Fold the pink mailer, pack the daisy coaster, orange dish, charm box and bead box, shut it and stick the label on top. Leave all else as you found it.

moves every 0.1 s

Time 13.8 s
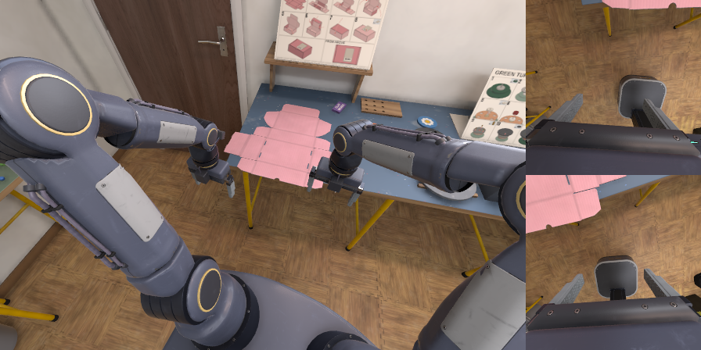C552 R551638339500600500591500459110e576541275 L464645351500600500591500458110e441533298 E524552

R500499499 L500499499
B503501502
B511505506
B522510512
B534515518
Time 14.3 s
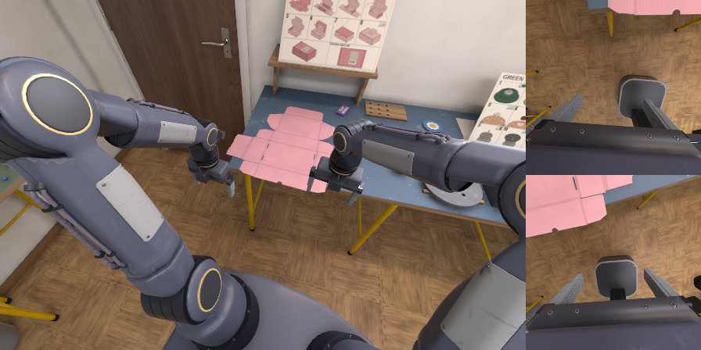C552 R551638339500600500591500459110e576541274 L464644351500600500591500458110e442533297 E524552

R500501501 B544520524
B551524529
L500500500 B556526532
B559527534
B561528534
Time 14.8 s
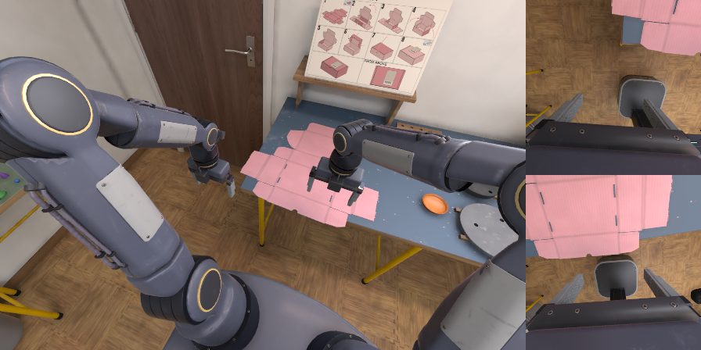C552 R551638339500600500591500459110e576541271 L464645351500600500591500458110e442533295 E524552

B561528534
B558527532
B552525530
B545521526
B537516521
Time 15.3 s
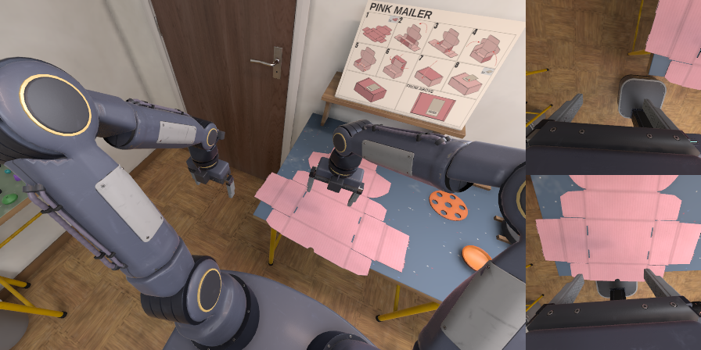C553 R551638338500600500591500459110e576541271 L464645350500600500591500458110e442532295 E524552

B527512515
B516507509
hold
hold
hold
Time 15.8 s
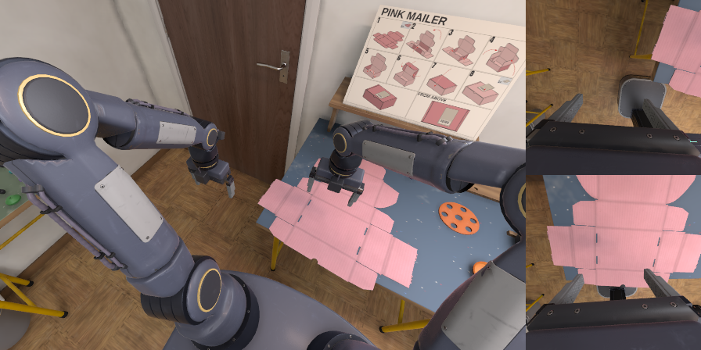C552 R551638338500600500591500459110e576541275 L464644350500600500591500458110e441532297 E524552

hold
hold
hold
hold
E499500
E488501
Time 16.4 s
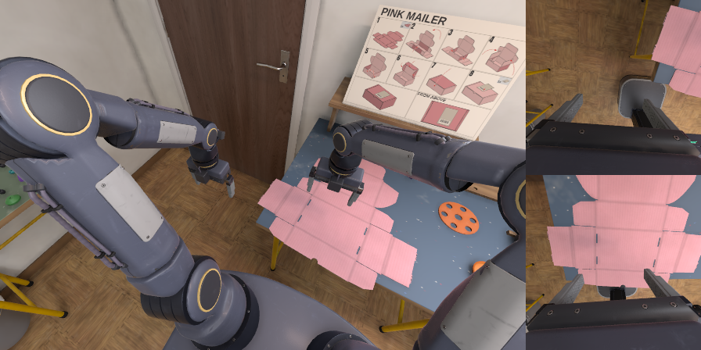C552 R551638339500600500591500459110e576541275 L464645350500600500591500458110e441533298 E524552

E466502
E435503
E403505
E375506
E354507
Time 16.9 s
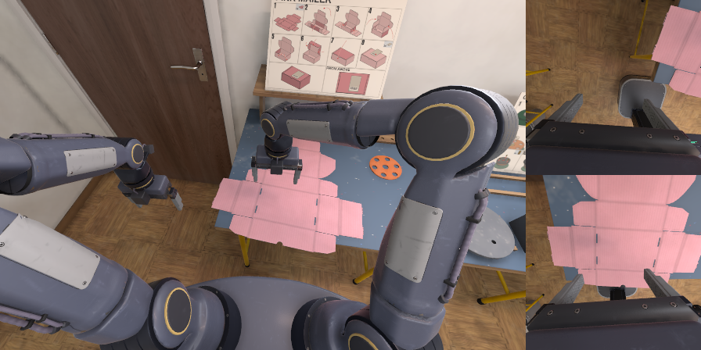C554 R503638350500600500600500499110e551540302 L419644325500600500600500499110e420532268 E500554

E339508
E334508
E336509
E348508
E369507
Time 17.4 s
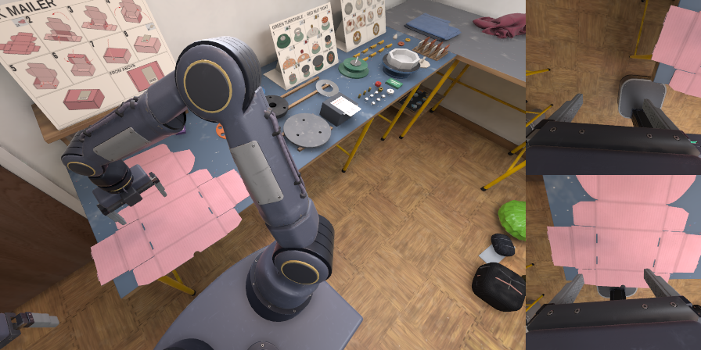C556 R414637313500600500567500574110e482540317 L376644234500600500567500574110e420531196 E452556

E396505
E429503
hold
hold
hold
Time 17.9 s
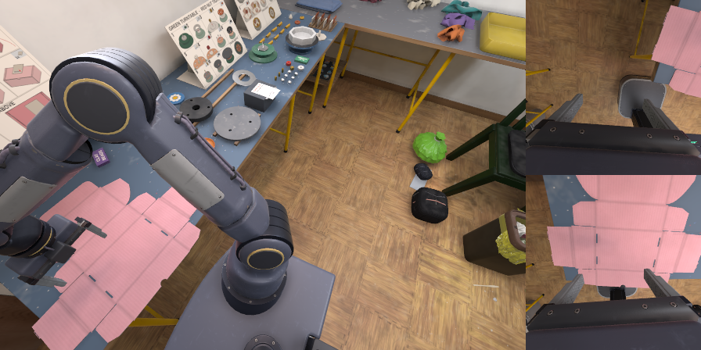C557 R394637283500600500541500591110e458539307 L382643196500600500542500591110e435531173 E434557

hold
hold
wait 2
R504503516500501500460 L506501517500501502460
R507507534500502500460 L511502536501502504460
R509510550500503500460 L515503552501502506460
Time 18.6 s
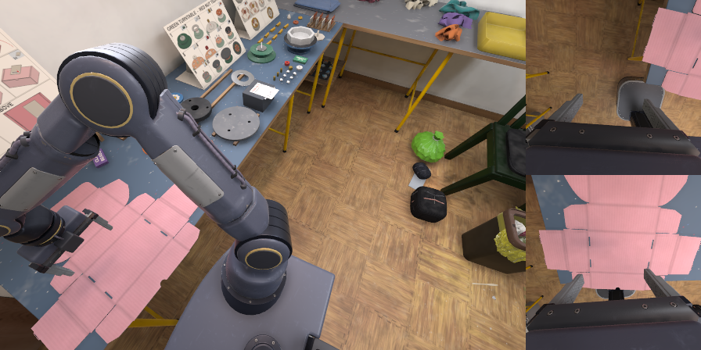C557 R395639291500600500543500590110e459539310 L385644205497600501543501590110e435531174 E434557

R510511555500503500500 L516503558501503507500
R511512556500503500500 L517504560501503507460
R511513557500503500460 L518504561501503506460
R511513558500504500460 L518504562502503506460
R511512558500504501460 L517504561502503507460
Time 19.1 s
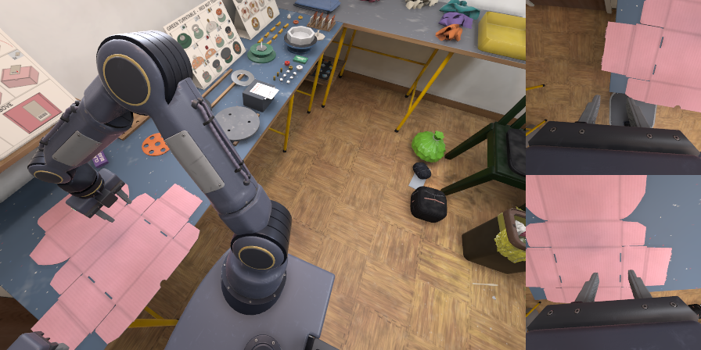C557 R400645320500600500548500588045e464541321 L393646236485599503547505588040e428531185 E434557

R511512558500503501460 L517504561502502507460
R510514556500503500462 L518504561501502507467
R506520554501503500500 L518504561501503507500
R502525549501503500500 L517504561502503507500
R497528535501503500500 L517504560502503506500
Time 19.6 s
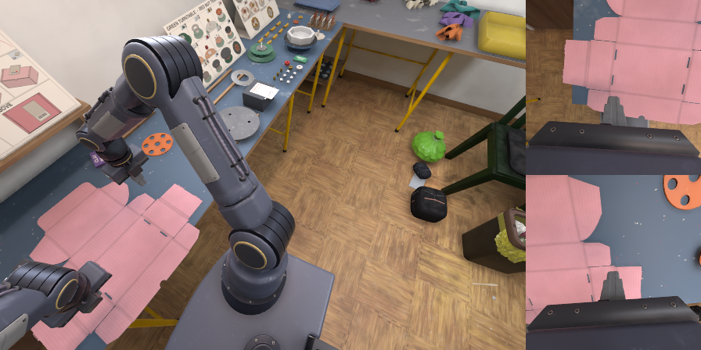C557 R403656348500600500553500585000e464547332 L402649267473596505551510586000e424533210 E434557

R493527521500503500500 L517505560502503507500
R494517509 L516513556502503507500
R498506502 L514522550502503507500
L510530533501502506500e508522547
L505531517501502504500e506520537
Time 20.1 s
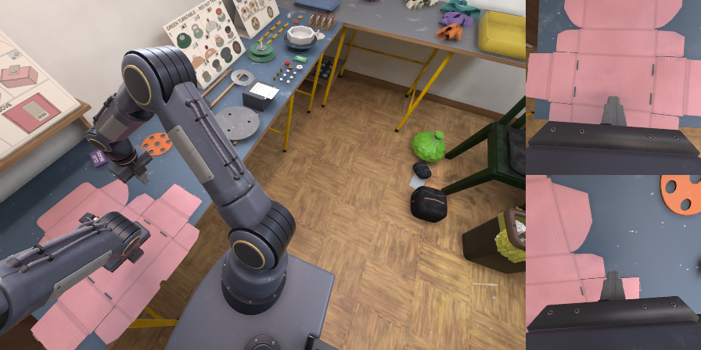C557 R401662351500600499555501584000e459553335 L409659291463592508553514584000e430541237 E434557

L501521504501501502500
L500508500
hold
hold
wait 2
L500498498
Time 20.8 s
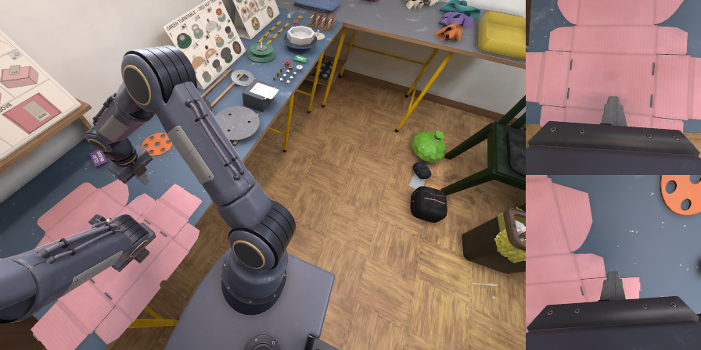C557 R401662351500600499555501584000e460553335 L409663292462592509554514583000e431544243 E434557

R501498498 L500498497
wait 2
R500499499
hold
R500502499 L500504498500500502500
R500507498 L500513498501501504500
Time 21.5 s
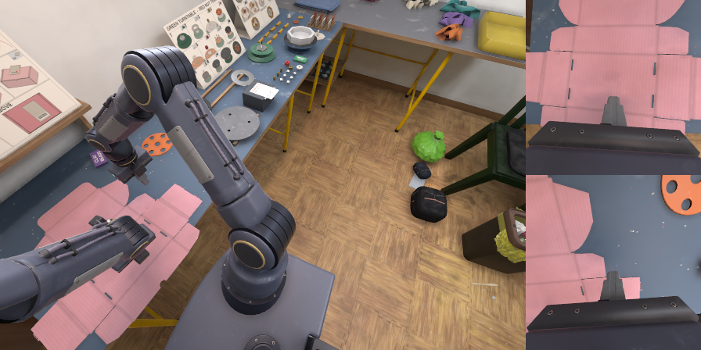C557 R401662351500600499554501584000e459553335 L409664292460591509553515583000e432544243 E434557

R500511498 L500520497501501506500
R500512498 L500522497501501506500
R500512498 L500520497502501507500
R500512498 L500517498504501507500
R499511498 L501514499504501507500
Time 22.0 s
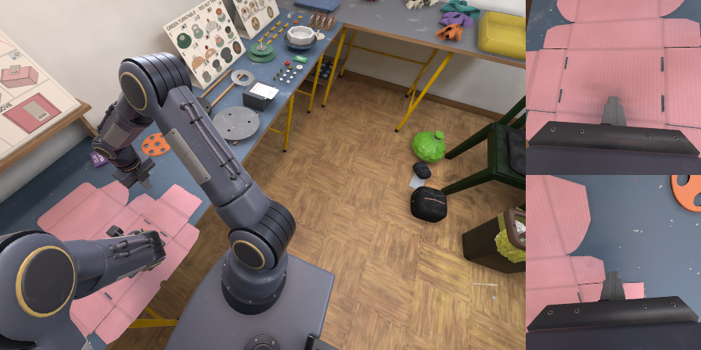C557 R401669351500600499555501584000e456556336 L408674291451586513553518583000e444550255 E434557

R499511498501499500500 L501511499503501505500
R499512497 L500509499
R499512497 L500509499
R499510498 L500510499
L500510499500500499500
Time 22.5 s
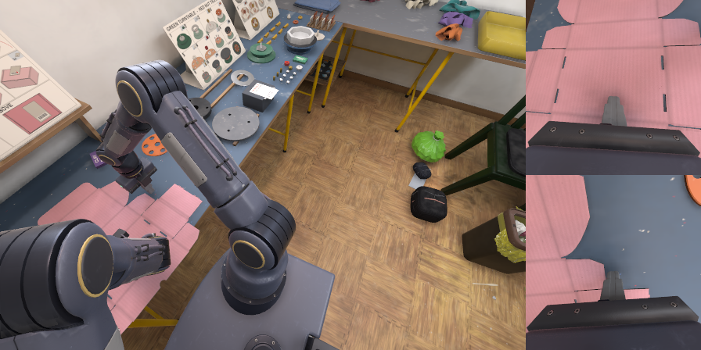C557 R400675350500600500554500584000e452560337 L408677292446583516553518583000e449554260 E434557

hold
hold
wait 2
R499505499
R497511499
R498511499
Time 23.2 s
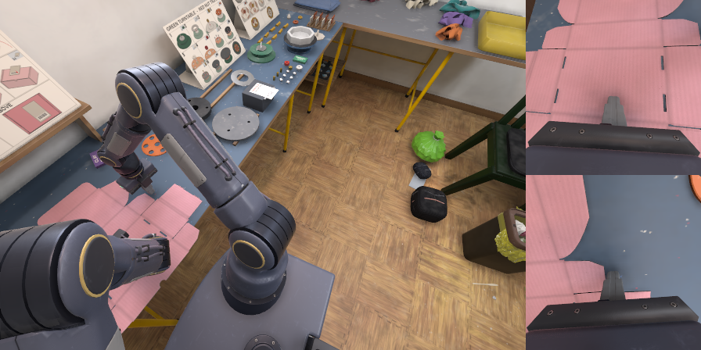C557 R400677350500600500554500584000e451562337 L408676292446583516553518583000e450554260 E434557

R498507498
R497504495
R495503492
R495501491 L500510499
R496498492498500501500
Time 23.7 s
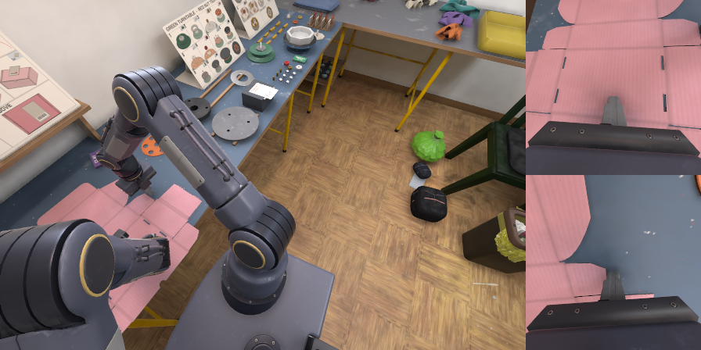C557 R398678349500600501554499584000e449562336 L408676291446583516553518583000e449554260 E434557

R498493495496500502500
R498488494492500505500
R497485493488500508500
R495483491484500510500
R493482487480499513500
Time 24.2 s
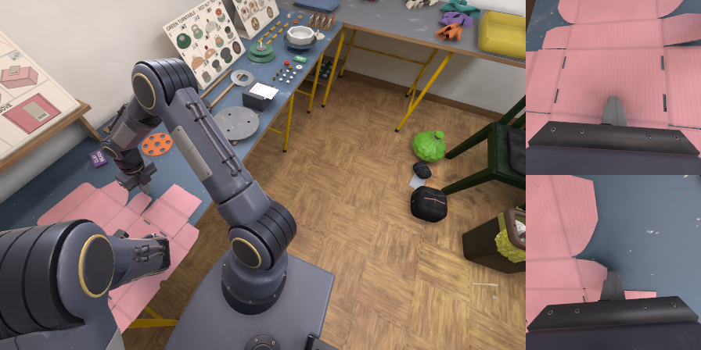C557 R398673348491599486554517583000e458562343 L408676291446583516553518583000e450554259 E434557

R492483484476499515530e537516536
R491486482474499516500
R490488481474500516540
R490490480476500515540
R491493484478500514540
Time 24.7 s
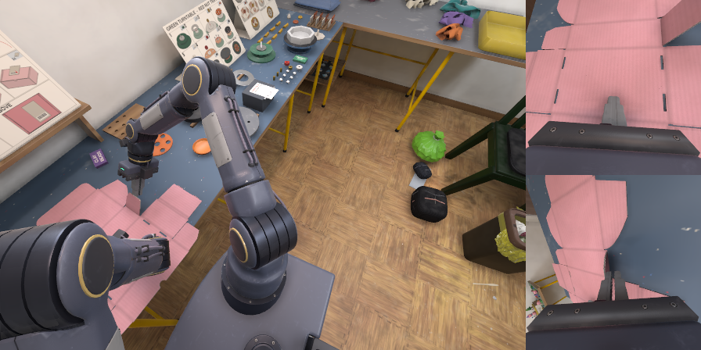C557 R394666342469582452544557569004e474573359 L408676291446583516553518583000e450553259 E434557

R497495494484500510540
R502498503492500506534
R503500504497500502500
hold
hold
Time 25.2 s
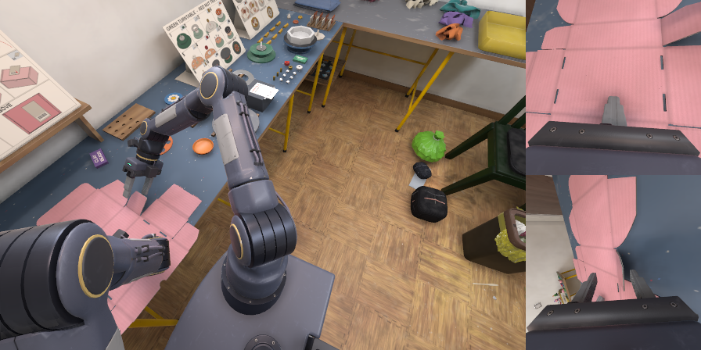C557 R393665341460567437536574556060e479581364 L408676291446583516553518583000e450553259 E434557

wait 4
R499500499
hold
hold
hold
R498507499500495495476
R496514498500490489460
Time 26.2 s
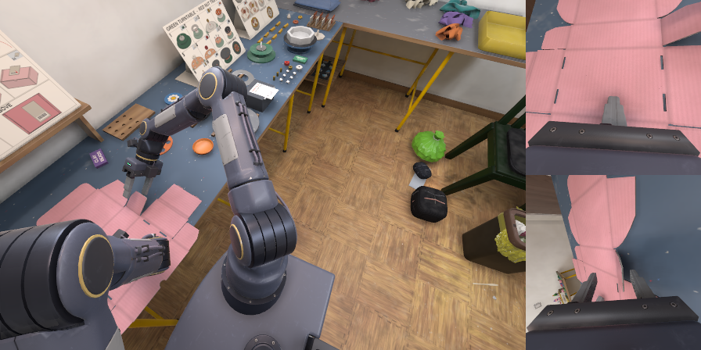C557 R393665341461567437536574556060e476581364 L408676291446583516553518583000e450554259 E434557

R494513495500488487460
R494507494501489488460
R497502495501493492460
R499500497501497497470
hold
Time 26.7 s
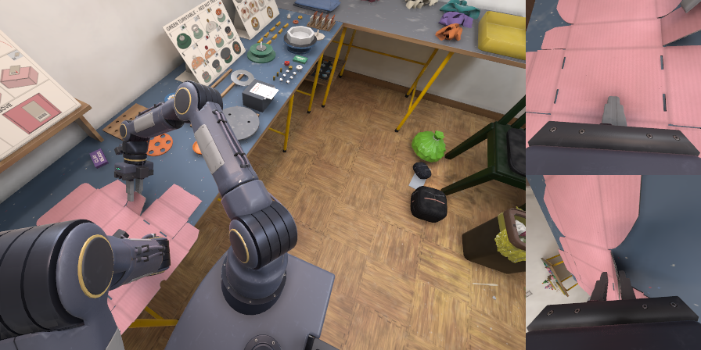C557 R391670339484572433539567563019e463586360 L408676291446583516553518583000e450553259 E434557

R500499500500500500500
hold
R501500500501500501500
R503497498506500509500
R506494497512500518500
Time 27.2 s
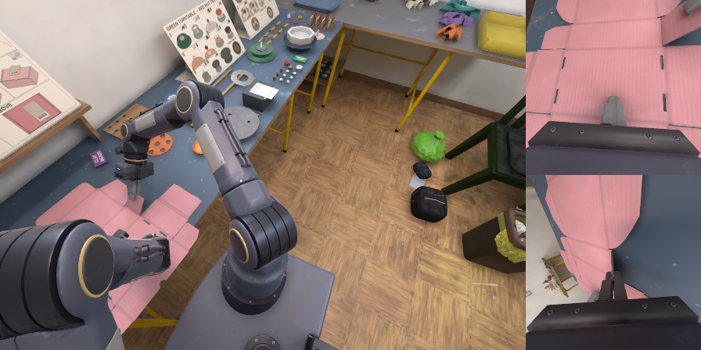C557 R391670339483572433538568563002e466584360 L408676291446583516553518583000e450553259 E434557

R510492495516499526500
R513492494516498530500
R515494493515495534500
R517496493515490535500
R518499494515484533500e558540519
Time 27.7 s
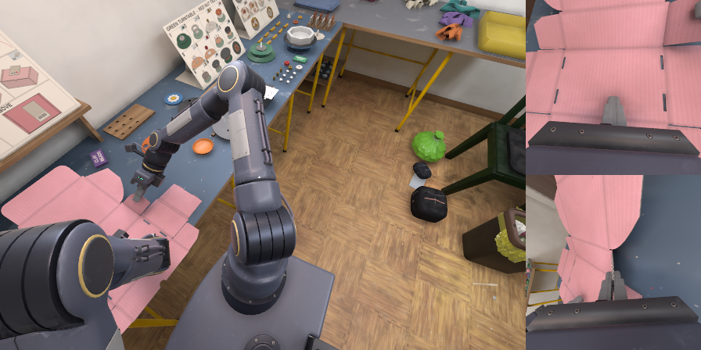C557 R396665336443566451497558581002e492580367 L408676291446583516553518583000e450554260 E434557

R518502494517478532500
R515505496519471529500
R512507498522466527500
R508507500528463525500
R505506501532465523500
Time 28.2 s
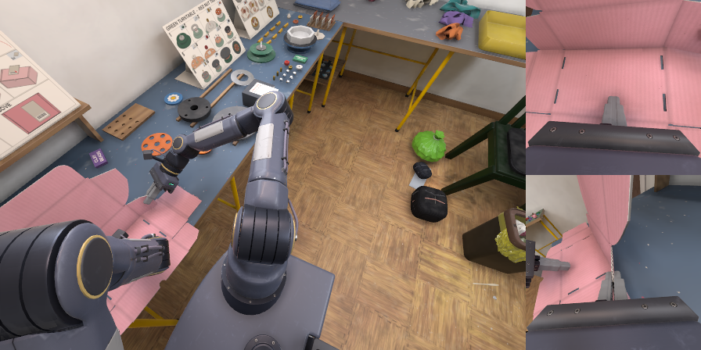C557 R403667335440551439436515576003e509604371 L408676291446583516553518583000e449553259 E434557

R504504499536471522500
R504502497536480523500
R505502496534488523500
R506502495529493522500
R506502494523497520500
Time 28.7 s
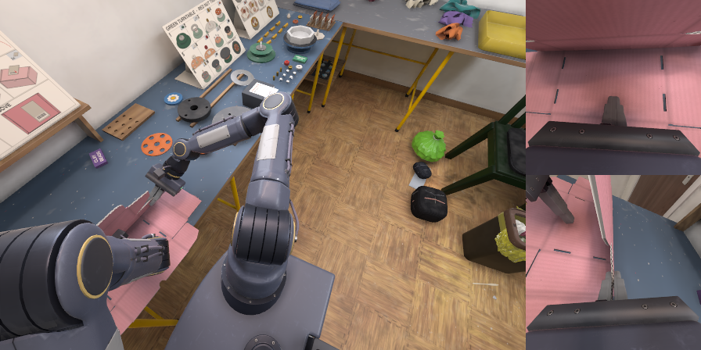C557 R405669335438560450422456544002e514604371 L408676291446583516553518583000e449553259 E434557

R506502494516499518500
R504501494509500511500
hold
hold
R500498496
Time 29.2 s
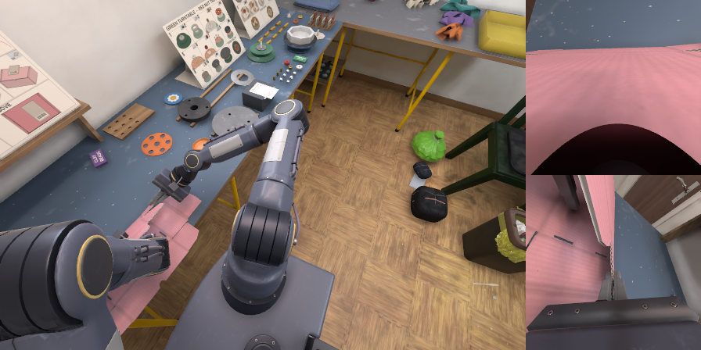C557 R407670334426554460434433533002e521608369 L408676291446583516553518583000e449553259 E434557

R500498496498501497540
R498497498489503488540
R496496499478507477540
R495495500471511471540
R494495501469516469531
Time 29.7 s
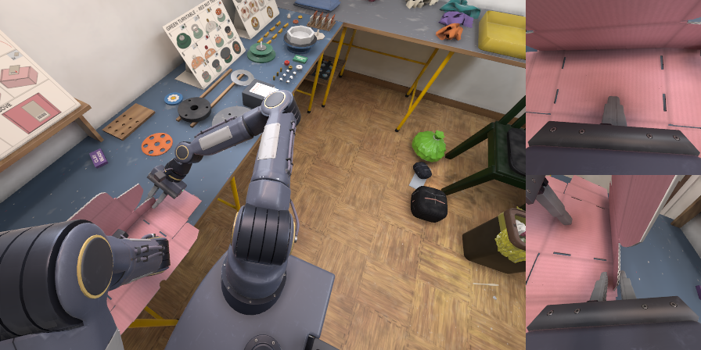C557 R406670334435560453424456549020e513601371 L408676291446583516553518583000e449553259 E434557

R494495501472522468500
R497496498480523470500
R511499491498501486500
R522501484512479502500
R522499477513477507500
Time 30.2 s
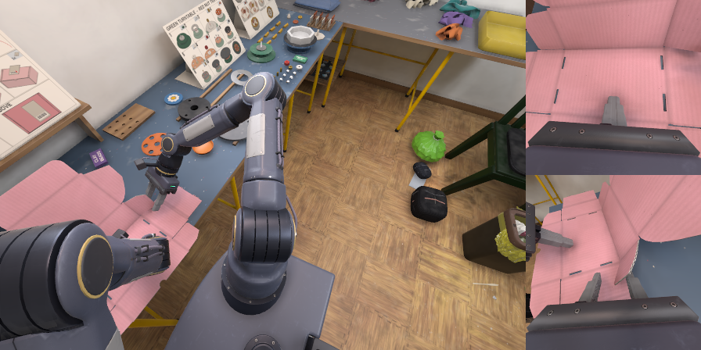C557 R409668332453570446424500565044e503588370 L408676291446583516553518583000e450553259 E434557

R511494471506489503485
R496492468
R484495471500500500464
R473498478
R467501485500500500469
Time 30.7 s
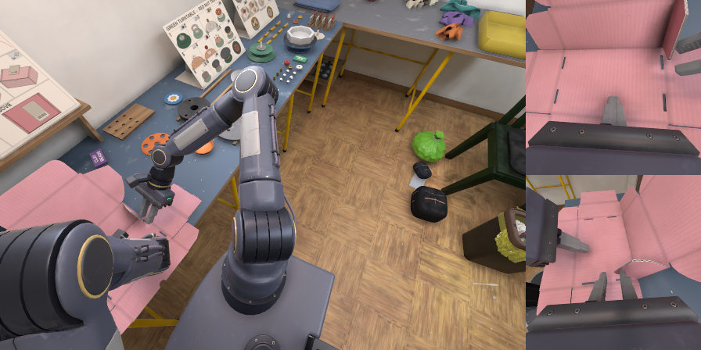C557 R406666318456571445419495558016e495584368 L408676291446583516553518583000e450553259 E434557

R464504491
R468506495
R473508499
R480509500
R488506500
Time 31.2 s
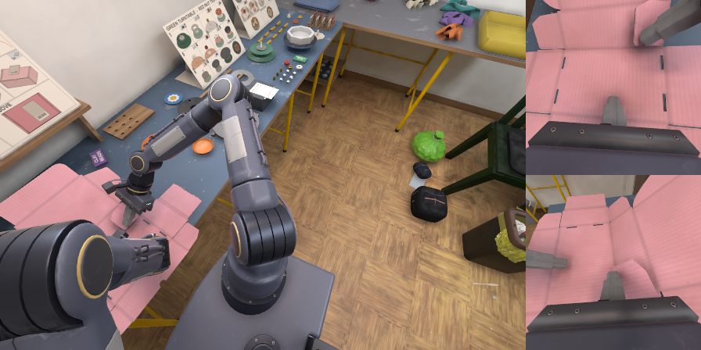C557 R391670316457571445418495558000e481589367 L408676291446583516553518583000e450553259 E434557

hold
hold
hold
R517493502505503501500
R534488507510506502500
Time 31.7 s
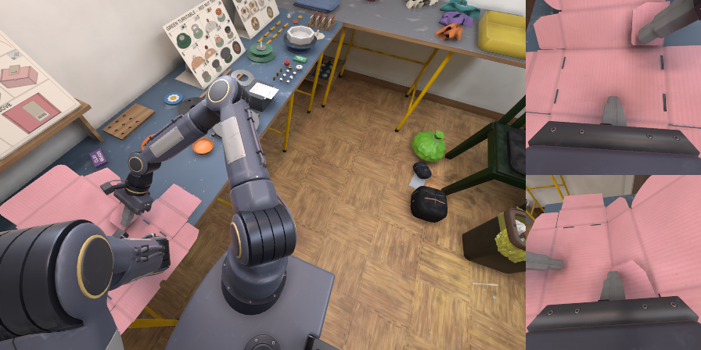C557 R392669316455572447419493559000e482587367 L408676291446583516553518583000e450553259 E434557

R540488518508505502500
R535492524503502500500 L500508499
R535494516501500498500 L500500499
R538492500503499497500 L499491500500500497500
R544492483509499492500 L492490501503501489500
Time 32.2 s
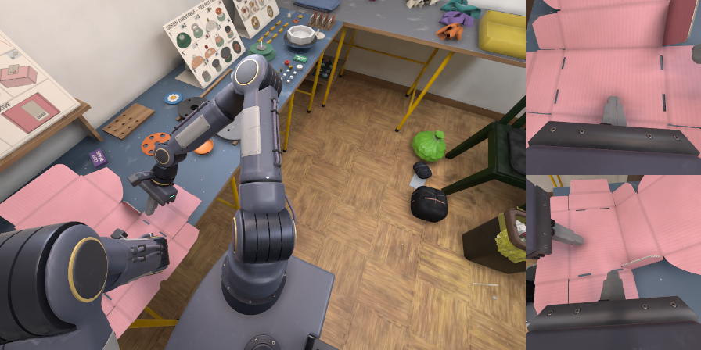C557 R412664323454577456422488561000e500573364 L408675291448584516553517583000e449552257 E434557

R547495474514498487500 L486494502506502481500
R540498470514498486500 L481498502507502477500
R530501472512499488500e474460466 L482499504507502478500e421503455
R526503473511499489500e473471470 L483498504507502478500e416514446
R524504473510499489500e471478472 L484498504507503478500e420525441
